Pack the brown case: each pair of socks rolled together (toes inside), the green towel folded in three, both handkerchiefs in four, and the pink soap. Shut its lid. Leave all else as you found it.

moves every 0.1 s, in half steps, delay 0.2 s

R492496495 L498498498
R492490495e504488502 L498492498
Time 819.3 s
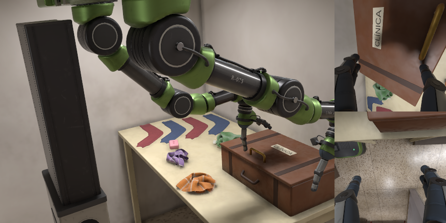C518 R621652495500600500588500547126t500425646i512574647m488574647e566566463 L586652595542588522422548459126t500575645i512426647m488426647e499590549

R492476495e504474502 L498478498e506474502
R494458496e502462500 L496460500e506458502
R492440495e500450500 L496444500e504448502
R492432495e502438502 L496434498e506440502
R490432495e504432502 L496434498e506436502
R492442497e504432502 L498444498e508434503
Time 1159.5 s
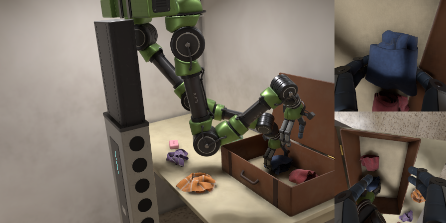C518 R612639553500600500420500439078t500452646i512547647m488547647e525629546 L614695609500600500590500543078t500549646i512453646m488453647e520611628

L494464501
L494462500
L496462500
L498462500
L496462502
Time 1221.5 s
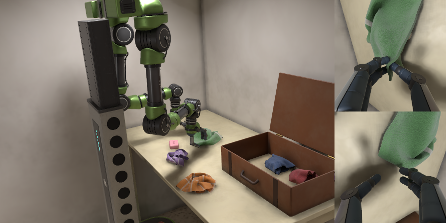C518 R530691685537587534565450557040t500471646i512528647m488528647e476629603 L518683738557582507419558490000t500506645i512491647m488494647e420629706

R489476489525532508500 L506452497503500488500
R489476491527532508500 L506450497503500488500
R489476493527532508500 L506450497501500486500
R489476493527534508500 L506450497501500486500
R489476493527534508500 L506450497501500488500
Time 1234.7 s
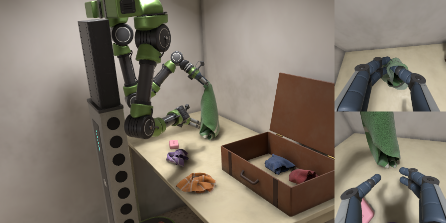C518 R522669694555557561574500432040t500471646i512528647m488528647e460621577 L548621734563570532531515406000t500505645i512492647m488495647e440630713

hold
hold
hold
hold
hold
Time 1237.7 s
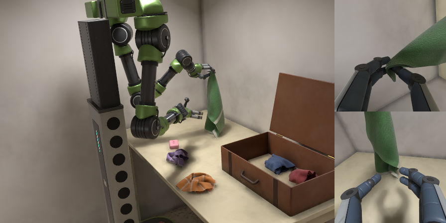C518 R528657705567538564569500427040t500471646i512528647m488528647e466623579 L557605740586526544456582537000t500505645i512492647m488495647e449629711

R505482514507502493500 L509476509565520534500
R505484514507502493500 L509476509566520532500
R505484512507502493500 L507476507564518531500
R503488508 L503482506546512522500
hold
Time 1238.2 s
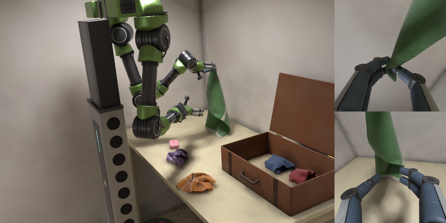C518 R530654708569532564568500427040t500471646i512528647m488528647e467624581 L560600742586527544449544574000t500505645i512492647m488495647e451628710

L500496500
hold
hold
hold
hold
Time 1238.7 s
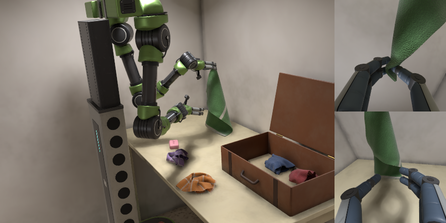C518 R530653708570531564568500426040t500471646i512528647m488528647e468624581 L560599743585526545448533579000t500505645i512492647m488495647e451628710

hold
hold
hold
hold
hold
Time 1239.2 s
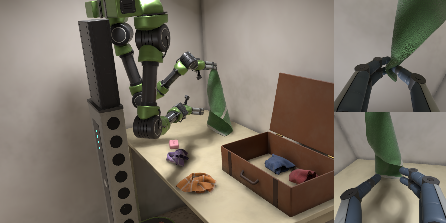C518 R530653708570531564568500426040t500471646i512528647m488528647e468624581 L560599743586526545449533579000t500505645i512492647m488495647e452628710

hold
hold
hold
hold
hold
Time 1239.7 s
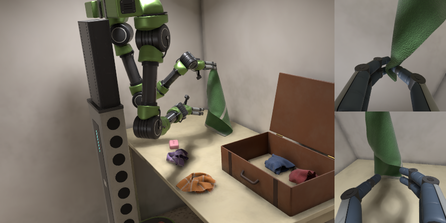C518 R530653708570531564568500426040t500471646i512528647m488528647e468624581 L560599743585526545449533579000t500505645i512492647m488495647e451628710

hold
hold
hold
hold
hold
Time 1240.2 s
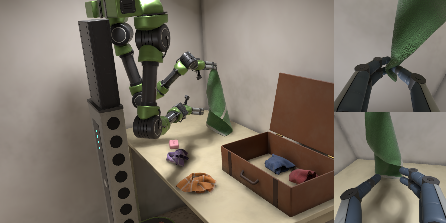C518 R530653708570531564568500426040t500471646i512528647m488528647e468624581 L560599743585526545449533579000t500505645i512492647m488495647e451628710

hold
hold
hold
hold
hold
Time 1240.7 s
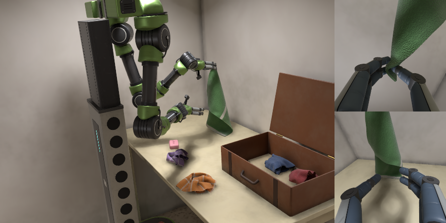C518 R530653708570531564568500426040t500471646i512528647m488528647e468624581 L560599743586526545449533579000t500505645i512492647m488495647e451628710

hold
hold
hold
hold
hold
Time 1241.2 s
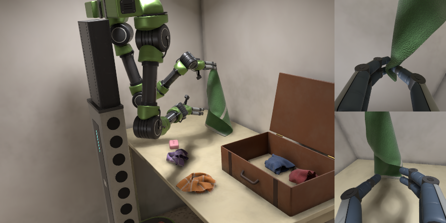C518 R530653708570531564568500426040t500471646i512528647m488528647e468624581 L560599743586526545449533579000t500505645i512492647m488495647e451628710

hold
hold
hold
hold
hold
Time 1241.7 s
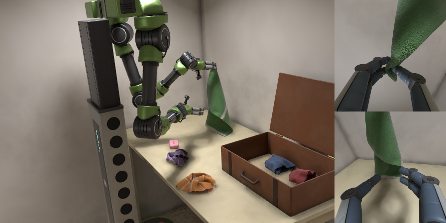C518 R530653708570531564568500426040t500471646i512528647m488528647e468624581 L560599743586526545449533579000t500505645i512492647m488495647e451628710

hold
hold
hold
hold
hold
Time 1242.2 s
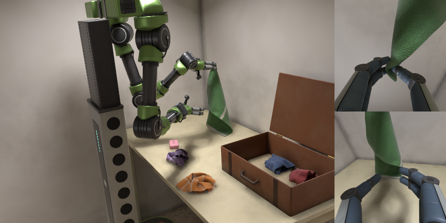C518 R530653708570531564568500426040t500471646i512528647m488528647e468624581 L560599743585526545449533579000t500505645i512492647m488495647e451628710

hold
hold
hold
hold
hold
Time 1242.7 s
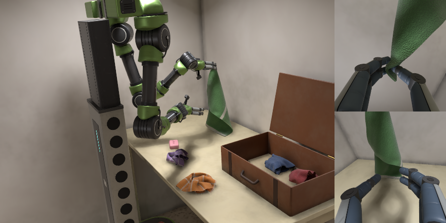C518 R530653708570531564568500426040t500471646i512528647m488528647e468624581 L560599743586526545449533579000t500505645i512492647m488495647e451628710

hold
hold
hold
R500488494 L494476500500516500500
R503476488 L490454501498530500500
R505466484 L488436501496540500500
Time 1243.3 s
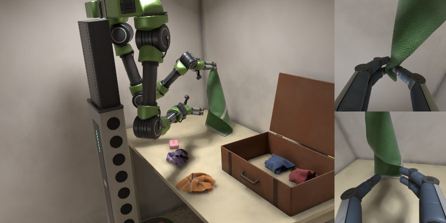C518 R530653708570531564568500426040t500471646i512528647m488528647e468624581 L560599743586526544449533579000t500505645i512492647m488495647e451628710

R505464482 L486428501496542498500
R507464483 L486426499496544498500
R508466481 L486428499498544498500
R509468483500496500500 L490446499498546498500
R509472485500490500500 L492464501498546500500
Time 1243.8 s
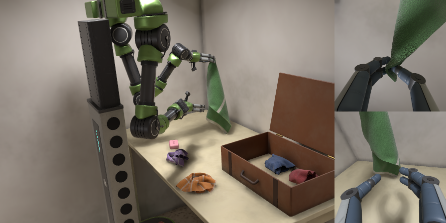C518 R532646705570531564568500426040t500471646i512528647m488528647e465623580 L559587742594527519472535589000t500505645i512492647m488495646e452628712

R511474487500486500500 L492480501498546500500
R509476487500484500500 L492486503498546500500
R509476487500482500500 L492488501498546500500
R509476487500482500500 L494488501498546500500
R511476487500482500500 L494488501498546500500
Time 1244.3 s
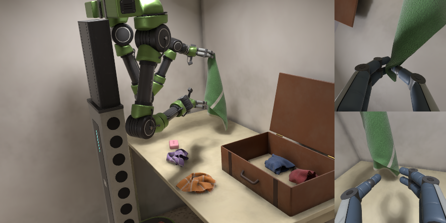C518 R534641702564531570574500433040t500471646i512528647m488528647e459623582 L558580742595527484505537593000t500505645i512492647m488495646e454628718

R511476487500482500500 L494490501498546500500
R511476487500482500500 L494490501496546500500
R509476487500482498500 L496490502496546500500
R509476487500482498500 L496488500498546500500
R511478487500482500500 L496488500498546502500
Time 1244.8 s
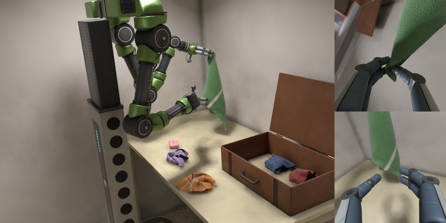C518 R536637700555531577581500442040t500471646i512528647m488528647e456624588 L557579741586527457531539587000t500504645i512492647m488495646e457626724

R511476487500484500500 L496488500498546502500
R511478487500484500500 L496490500498544502500
R507484489 L496492500498532500500
hold
R498496496500498500500
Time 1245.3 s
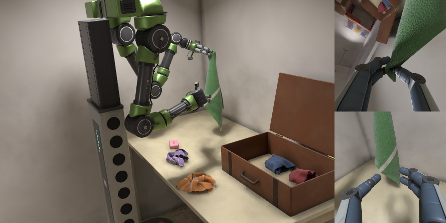C518 R539632698545531584588500453040t500471646i512528647m488528647e457626596 L556577741567526431557540571000t500504645i512492647m488495646e465622734

L496496498
hold
hold
hold
hold
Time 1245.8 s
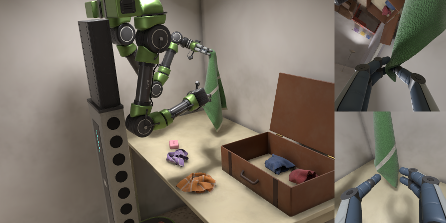C518 R539631697544531584588500453040t500471646i512528647m488528647e457626596 L556577741565526429560540569000t500504645i512492647m488495646e465621735

hold
hold
hold
hold
hold
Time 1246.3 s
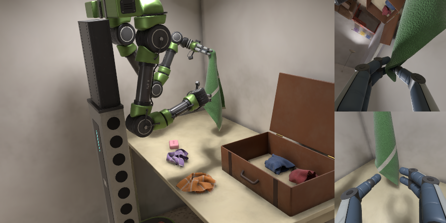C518 R539631697544531584588500453040t500471646i512528647m488528647e457626596 L556577741565526429560541569000t500504645i512492647m488495646e465621735

hold
hold
hold
hold
hold
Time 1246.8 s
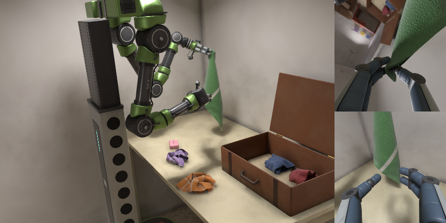C518 R539632697544531584588500453040t500471646i512528647m488528647e457626596 L556577741565526429560541569000t500504645i512492647m488495646e465621735

hold
hold
hold
hold
hold
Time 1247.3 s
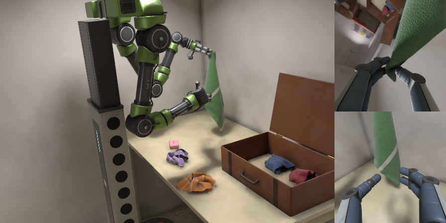C518 R539631697544531584588500453040t500471646i512528647m488528647e457626596 L556577741565526429560541569000t500504645i512492647m488495646e465621735

hold
hold
hold
hold
hold
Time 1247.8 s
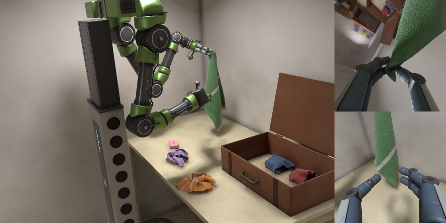C518 R539631697544531584588500453040t500471646i512528647m488528647e457626596 L556577741565526429560541569000t500504645i512492647m488495646e465621735

hold
hold
hold
hold
hold
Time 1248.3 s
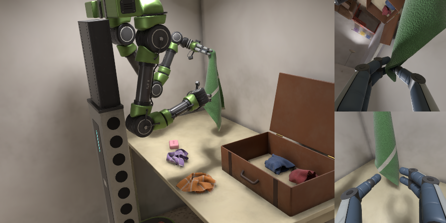C518 R539631697544531584588500453040t500471646i512528647m488528647e457626596 L556577741565526429560541569000t500504645i512492647m488495646e465621735

hold
hold
hold
hold
hold
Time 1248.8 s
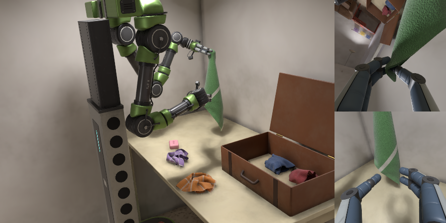C518 R539631697544531584588500453040t500471646i512528647m488528647e457626596 L556577741565526429560541569000t500504645i512492647m488495646e465621735

hold
hold
hold
hold
hold
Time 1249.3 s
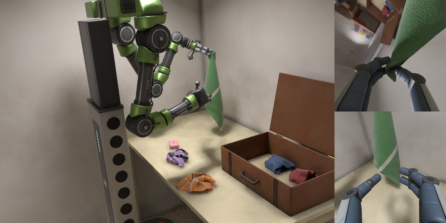C518 R539631697544531584588500453040t500471646i512528647m488528647e457626596 L556577741565526429560541569000t500504645i512492647m488495646e465621735

hold
hold
hold
hold
hold
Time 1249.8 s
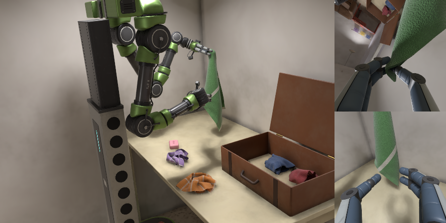C518 R539631697544531584588500453040t500471646i512528647m488528647e457626596 L556577741565526429560541569000t500504645i512492647m488495646e465621735

hold
hold
hold
R506500504500492498500 L490498501500510496500
R513498509500486496500 L482498502503520492500
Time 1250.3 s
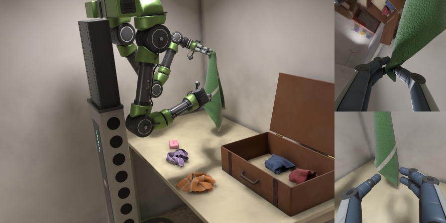C518 R539631697544531584588500453040t500471646i512528647m488528647e457626596 L556577741565526429560541569000t500504645i512492647m488495646e465621735

R521498514500482494500 L473498506503528490500
R523498516503480492500 L473500506505530488500
R523498518501480492500 L471500506503530488500
R521498516501480492500 L472500504503530488500
R521496516501480492500 L470498503503530488500
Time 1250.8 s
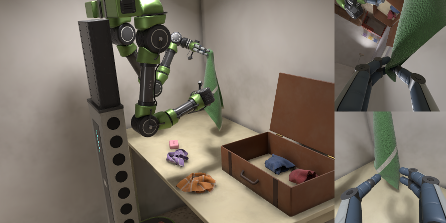C518 R542632700535529589593497464040t500471646i512528647m488528647e465628602 L552577742554524419573535559000t500504645i512492647m488495646e465621738

R521498516500480494500 L470498503505530488500
R521496516500480494500 L472498504505530488500
R521498516500480494500 L472498504505530490500
R521498516501480492500 L472498504503530490500
R521496516503480492500 L472498504503530490500
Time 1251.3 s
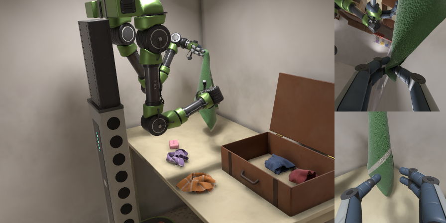C518 R546631704525527593597493476040t500471646i512528647m488528647e473630607 L546577743539523411585528545000t500504645i512492647m488495646e465620741

R521496516503480492500 L472498504503530488500
R521496516501480492500 L472498504503532488500
R523498516501480492500 L472498504503532488500
R523498516501480492500 L472498504505530488500
R523498516500480494500 L472498504505530488500
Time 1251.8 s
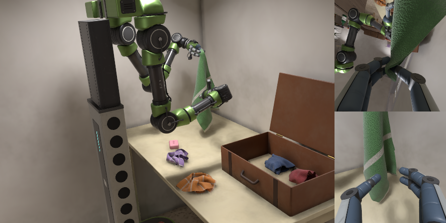C518 R550631707513525596599488490040t500471646i512528647m488528647e484630613 L540577744521523405594521526000t500504645i512492647m488495646e467617745

R521496516500480494500 L474498502505528488500
L480498500503520492500
R506496504500492496500 L488498499500512496500
hold
hold
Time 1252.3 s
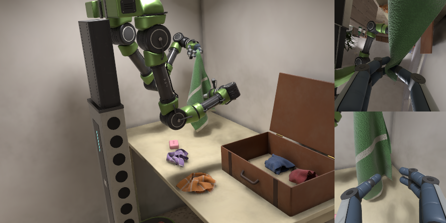C518 R555630711502524597599484502040t500471646i512528647m488528647e494629618 L535577745505525403599513509000t500504645i512492647m488495646e469615748

hold
hold
hold
hold
L500498496
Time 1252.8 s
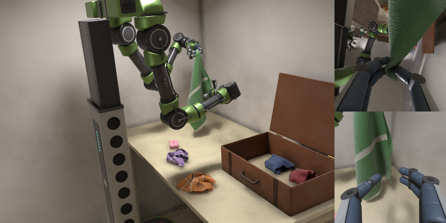C518 R554630711501524597598483503040t500471646i512528647m488528647e495629618 L535577744504524403599513507000t500504645i512492647m488495646e469615748

hold
hold
hold
hold
hold
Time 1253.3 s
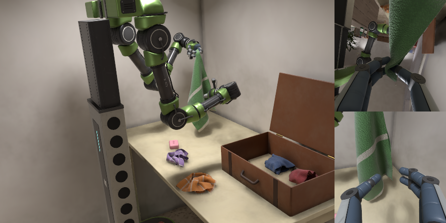C518 R555630711501524597598483503040t500471646i512528647m488528647e495629618 L535577744504524403599513507000t500504645i512492647m488495646e469615748

hold
hold
hold
hold
hold
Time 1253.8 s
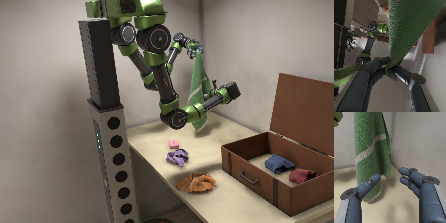C518 R555630711501524597598483503040t500471646i512528647m488528647e495629618 L535577744504524403599513507000t500504645i512492647m488495646e469615748

hold
hold
hold
hold
hold
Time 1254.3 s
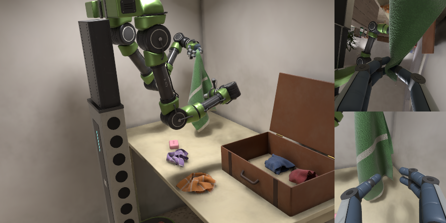C518 R555630711501524597598483503040t500471646i512528647m488528647e495629618 L535577744504524403599513507000t500504645i512492647m488495646e469615748

hold
hold
hold
hold
hold
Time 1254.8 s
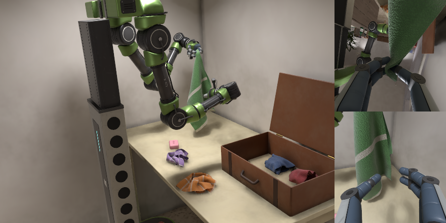C518 R555630711501524597598483503040t500471646i512528647m488528647e495629618 L535577744504524403599513507000t500504645i512492647m488495646e469615748

hold
hold
hold
hold
hold
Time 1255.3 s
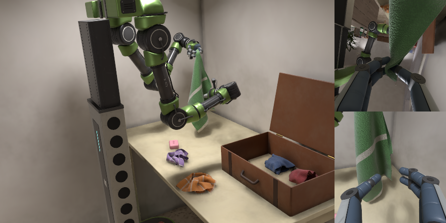C518 R555630711501524597598483503040t500471646i512528647m488528647e495629618 L535577744504524403599513507000t500504645i512492647m488495646e469615748

hold
hold
hold
hold
hold
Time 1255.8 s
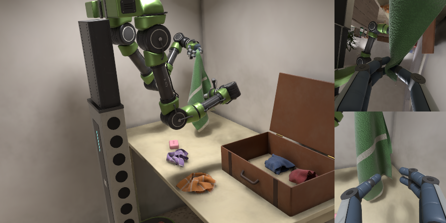C518 R555630711501524597598483503040t500471646i512528647m488528647e495629618 L535577744504524403599513507000t500504645i512492647m488495646e469615748

hold
hold
hold
hold
hold
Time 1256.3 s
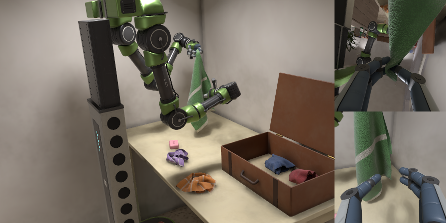C518 R555630711501524597598483503040t500471646i512528647m488528647e495629618 L535577744504524403599513507000t500504645i512492647m488495646e469615748

hold
hold
hold
hold
hold
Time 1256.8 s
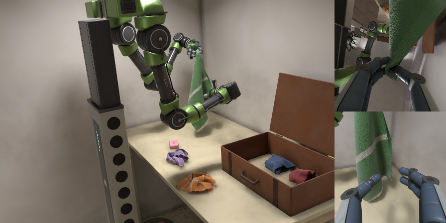C518 R555630711501524597598483503040t500471646i512528647m488528647e495629618 L535577744504524403599513507000t500504645i512492647m488495646e469615748

hold
hold
hold
hold
hold
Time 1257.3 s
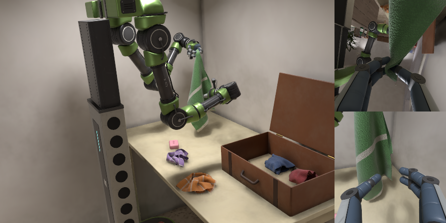C518 R555630711501524597598483503040t500471646i512528647m488528647e495629618 L535577744504524403599513507000t500504645i512492647m488495646e469615748

hold
hold
hold
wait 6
R498500498
Re502492502 L498500498e498494498
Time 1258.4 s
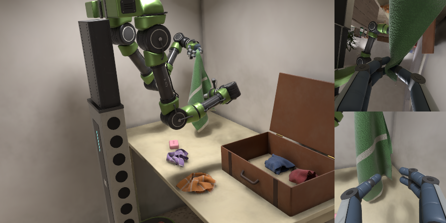C518 R555630711501524597598483503040t500471646i512528647m488528647e495629618 L535577744504524403599513507000t500504645i512492647m488495646e469615748

Re502484500 Le495490494
R498500498e500474500 Le491484491
Re500468500 Le489478489
Re500462500 Le487474487
Re500456500 L498500498e485468485
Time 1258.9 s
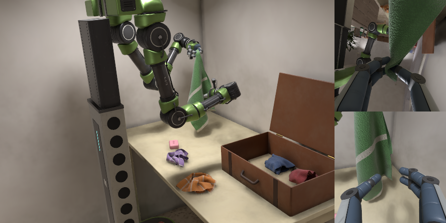C518 R555630711501524597599483503040t500471646i512528647m488528647e495626618 L535577744504524403599513507000t500504645i512492647m488495646e468613747

Re500452500 Le483464483
Re502448500 Le483462483
Re502446500 Le483460483
Re504444502 L498500498502500500500e483458483
Re506444502 Le485456483
